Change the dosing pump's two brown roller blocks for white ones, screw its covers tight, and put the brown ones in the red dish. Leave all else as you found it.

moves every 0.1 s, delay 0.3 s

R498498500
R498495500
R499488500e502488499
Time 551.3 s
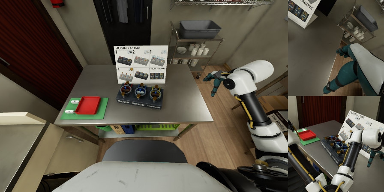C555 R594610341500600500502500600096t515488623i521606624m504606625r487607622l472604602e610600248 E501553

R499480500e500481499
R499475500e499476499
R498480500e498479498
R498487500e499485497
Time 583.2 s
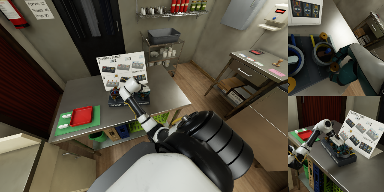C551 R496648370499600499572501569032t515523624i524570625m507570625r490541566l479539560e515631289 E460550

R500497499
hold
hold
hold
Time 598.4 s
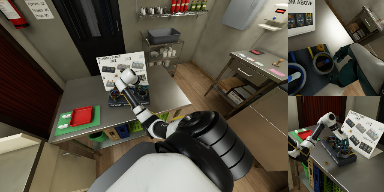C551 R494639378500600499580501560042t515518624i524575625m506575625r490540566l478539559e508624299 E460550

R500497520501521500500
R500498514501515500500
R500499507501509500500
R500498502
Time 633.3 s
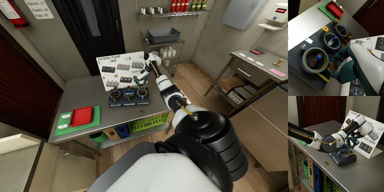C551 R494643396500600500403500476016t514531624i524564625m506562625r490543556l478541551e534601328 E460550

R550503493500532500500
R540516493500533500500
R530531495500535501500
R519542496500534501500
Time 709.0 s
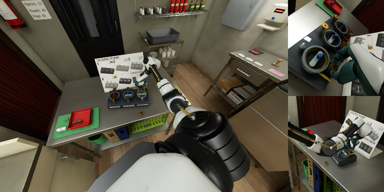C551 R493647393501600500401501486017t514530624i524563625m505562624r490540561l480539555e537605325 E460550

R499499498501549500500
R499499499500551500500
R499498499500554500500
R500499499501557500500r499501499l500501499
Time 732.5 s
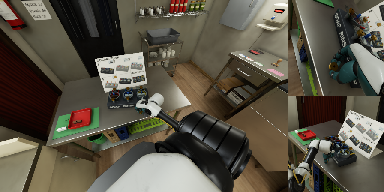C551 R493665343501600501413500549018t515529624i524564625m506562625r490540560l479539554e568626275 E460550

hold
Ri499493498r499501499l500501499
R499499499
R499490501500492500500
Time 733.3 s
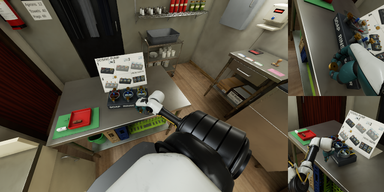C551 R493660344500600500409500542018t515529624i524564625m506562625r490541557l478541552e571624279 E460550

R500464521499458500500t501519494i498490497m500491496
R500473529499457500500t501520493i499488496m500490496
R500481535499457500500
R500491537499460500500
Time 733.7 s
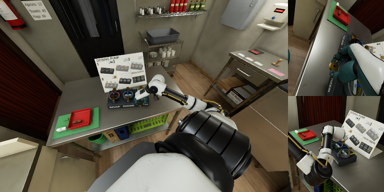C551 R493644349501600501401501490018t515530624i523564625m506562625r490543556l478542551e579605302 E460550

R500501531499469500500
R499509518499481500500
R500512507500491500500
R500511500t501516495i498490497m500492497
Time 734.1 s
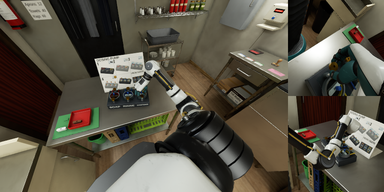C551 R494639363500600500422501438017t515530624i524563625m506561625r490543556l478542551e556609316 E460550

R501507498t501514496i498491498m500493498
Rt500513496i498492498
hold
hold
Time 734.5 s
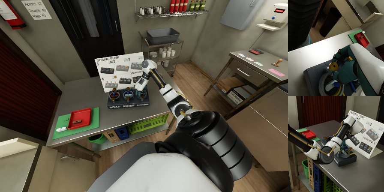C551 R494644367500600500430500429018t515530624i524564625m506562625r490543556l478542551e545611318 E460550

R499498499
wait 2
R500498497
R500500497
R500503498
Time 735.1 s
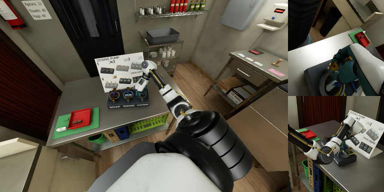C551 R494645367500600500430500429018t515530624i524564626m506562626r490543556l478542551e544611318 E460550

R500505498
R500505498
R499503499
R499500499
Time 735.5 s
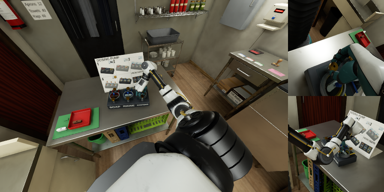C551 R495646366500600500430500429018t515530624i524564626m506562626r490543556l478542551e544612318 E460550

hold
Rt501516495i499491497m500492497
Rt501514496i499492497m500493497
hold
hold
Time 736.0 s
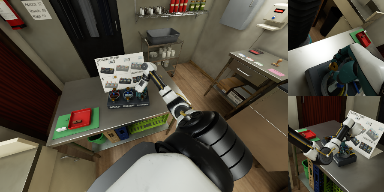C551 R494647366500600500430500429018t515529624i524563625m507561626r490543556l478542551e544612317 E460550

R501498498
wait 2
R500498498500523500500t502519494i498490497m499491496
R501498499500546500500
R501498498500554500500t502521493
R500498498501552500500t502524491i498487496m500489495
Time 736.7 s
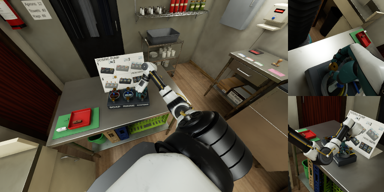C551 R495647366500600500430500429018t515529624i524563625m507561625r490543556l478542551e545612317 E460550

R499498498501551500500t503527490i498486495m500487494
R499498498501550501500
R499498498501549501500
R498498498501550500500
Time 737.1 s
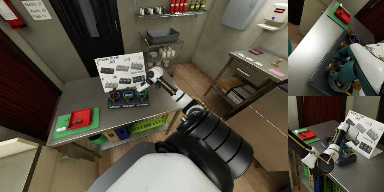C551 R495647366501600500401501489017t514530624i524563625m506561625r490543556l478542551e565610310 E460550

R498498498501551500500t505527490
R498498498501553500500
R497498499500554500500
R497498499500555500500
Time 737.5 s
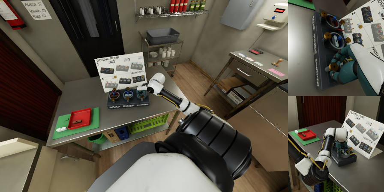C551 R495647366501600500417501556017t513530624i524562625m507561625r490543556l478542551e571614299 E460550

R497498499500556499500
R497498499500557499500
R497498500500558499500
R497498500500559499500t507528489i498487496
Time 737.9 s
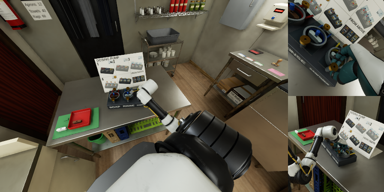C551 R495647366499600500478500598017t513529624i524562625m507561625r490543556l478542551e545632285 E460550

R496498500500558499500
R496497500501542499500
R497497501501521499500
hold
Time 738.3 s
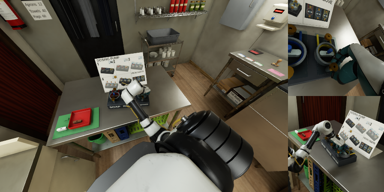C551 R496648366499600500556501583017t513529624i524562625m507561625r490543556l478542551e518633284 E460550

hold
R498497501t507525491i498488496m499488495
R499497500500496500500t503512497i499495498m499494498
R499497500500476500500t500499500i500501500m500501500
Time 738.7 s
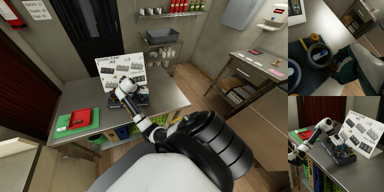C551 R496647366500600500583499556017t514530624i524562625m507561625r490543556l478542551e510630288 E460550

R498497500499455500500t499498500i500503500m500503500
R499497500500443500500t499496500i500504500m501505500
R500498499500442500500t500494500i500507500m500509500r500499502l500499501
R500498498500443500500t500494500i499505500m500508499r500498506l501498505
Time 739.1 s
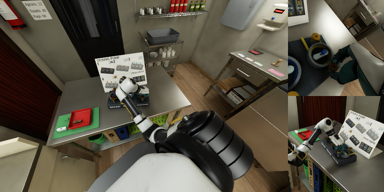C551 R496647366500600500576500565019t515529624i524563625m506561626r490543556l478542551e513632286 E460550

R499498499500443500500t501497500m499504500r500499504l500498504
R499499499500444501500t501500500r500497504l501498504
R499499498500446501500r500498504l500499504
R499499498499447501500
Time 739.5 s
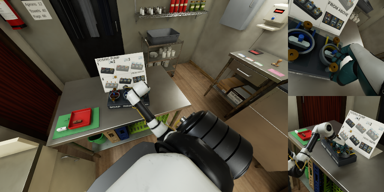C551 R496647366501600500505500600032t514523624i524570625m507570625r490542558l478541552e534634282 E460550

R499498498499448500500
R499498499499450501500r500500502l501500502
R499498500499452501500
R499498501499452501500r500501501
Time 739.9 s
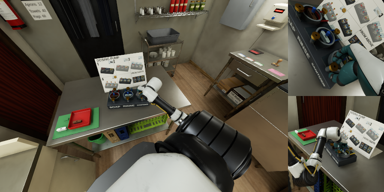C551 R495647366501600501433500574033t515523624i524570625m506571626r490539564l478539558e565621294 E460550

R499499500499451500500r500501501
R499498500499450500500
R499498500499447500500
R499498500499444500500
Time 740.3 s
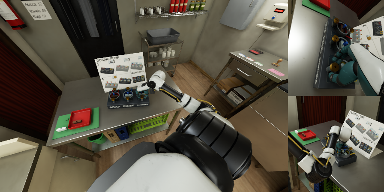C551 R495647366501600500401501514033t515523624i524570625m506571626r490540565l479539560e572608306 E460550

R498498499499456500500
R498498498499477500500
hold
R502498498
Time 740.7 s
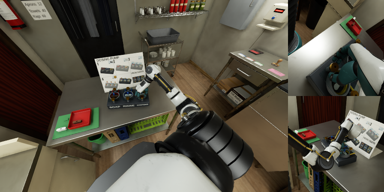C551 R495647366500600501417501444032t515523624i524570625m506571626r490540566l479539560e552612315 E460550

hold
hold
Rt500506500i500493500m500494500
Rt500510500i500490500
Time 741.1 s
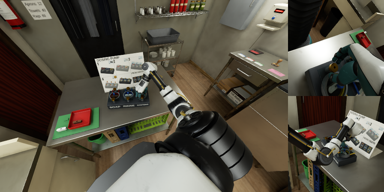C551 R495647366500600500430500428032t515523624i524570625m506571626r490540566l479539560e546612317 E460550

Ri500495500m500494500
Rt500498500i500495500m500494500
Rt501506498i500497499m500497499
Rt502517494i499491497m500493496r500500497l500500498
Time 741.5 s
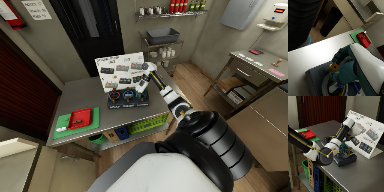C551 R495647366500600500430500428024t515527624i524565625m506566626r490540566l479539560e545612317 E460550

Rt503528490i498488495m500490494
Rt503528490i498488496m500489495r500500497l501500497
R500498498500505500500i498487495r500500497l501501497
R500498498500526500500r500500497
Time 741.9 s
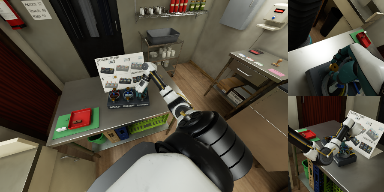C551 R495647366500600500430500428019t515528624i524562625m506563625r490540565l479539559e545612317 E460550

R500498498501546500500t503527490m499489495r500500497l500500498
R500498498501553500500i497487496r500500497l500500498
R500498499500552500500
R499498500500550501500t505526490m499487494r500501497l500501498
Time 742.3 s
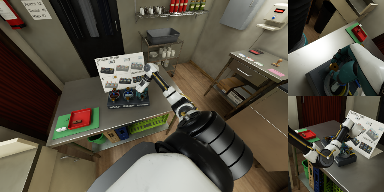C551 R495647365501600500415500447018t515529624i524562625m507563625r490540561l479540555e551612315 E460550

R499499500501549500500
R499499500501548500500t505524492i498488496m499487495l500501498
R499499500501549500500t504524491i498487495r499501499
R500499500501550500500t504526490
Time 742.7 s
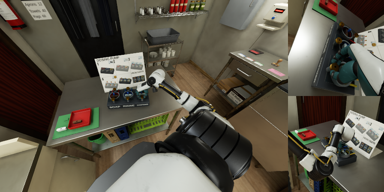C551 R495647366500600499401501517017t514530624i524562625m506564625r490541558l479540553e571608307 E460550

R500498500501552500500r500501499l500501499
R500498500500554499500r500501499
R500498500500555499500t503520493i497489496m500490496
R500498500500555498500m500489496r500501499
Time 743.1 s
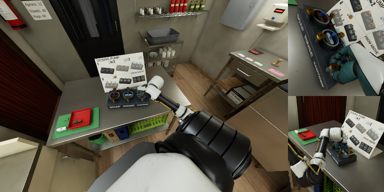C551 R495647366499600500435500576017t515530624i524562625m506564625r490541557l478541552e568619295 E460550

R501498500500557498500t503524491i497487495m499488495
R501498500500558498500t503526490i498486495m499487494
R501498499500558498500t503525491m499488495
R501498499501557498500t502518494i499490497m500492497
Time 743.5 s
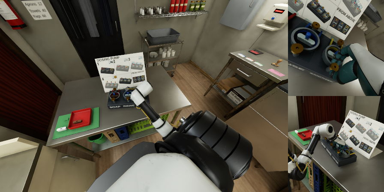C551 R495647366499600499508501600018t516530624i524563625m507564625r490542556l478542551e538634283 E460550

R501498499501542499500i498490497
Rt501520493i498489496m500491496
R501498498500504500500t502523492i497488496m500489496
Rt502526490i497487495m499488495
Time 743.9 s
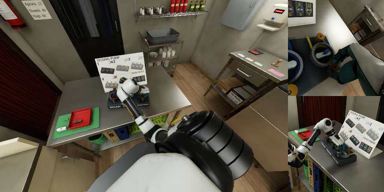C551 R496647366500600500578500563018t516530624i524562625m506563625r490543556l478542551e514632285 E460550

Rt502524492i498488496m499489496
Rt501511497i499494498m500495498
Rt500499500i501500500m501501500
R501498498500483500500t500497500i500503500m500503500
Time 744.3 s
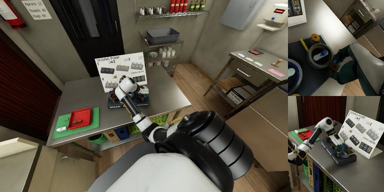C551 R495647366500600500583500556018t516530624i523562625m506563625r490543556l478542551e510630287 E460550

R501499499500460500500t500496500i500504500m500505500
R501499499500445500500t499495500i500506500m500506500r500499502l500499501
R500498499500440500500i500506500r500498506l501498505
R499497499500440500500t499498500i500504500r500499505l500499504
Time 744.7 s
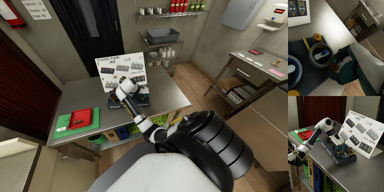C551 R496647366500600500574500567023t516527624i524565625m507565625r490543556l478542551e512631286 E460550

R499497499501442501500r500499507l501498504
R499498499501444501500l501498503
R498498499500444501500r500499504l501499503
R497498498500445501500
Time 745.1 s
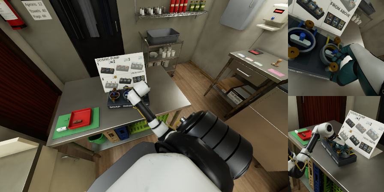C551 R496647366501600499501501600032t515523624i524571625m507570625r490541561l478540555e531635282 E460550

R497497498499447501500r500500502
R498497498499448501500l500500501
R498497499499450502500l500500501
R498497499499452502500l500500501
